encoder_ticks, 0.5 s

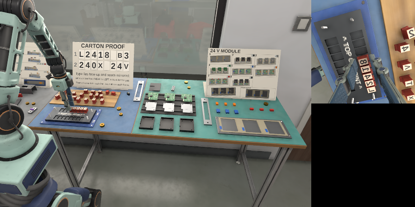R joints 22 28 26 123 -22 33 -70, 431 4 53, 1 0 -100, 100 1 1, 31. Torso joints 336. Base. Camera -456 -591 746, 80 10 -59, 11 -99 -2
2293,2365,2341,3446,1797,2426,1250,31,336,0,0,2048

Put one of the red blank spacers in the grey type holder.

2336,2404,2347,3324,1811,2511,1176,31,336,0,0,2048
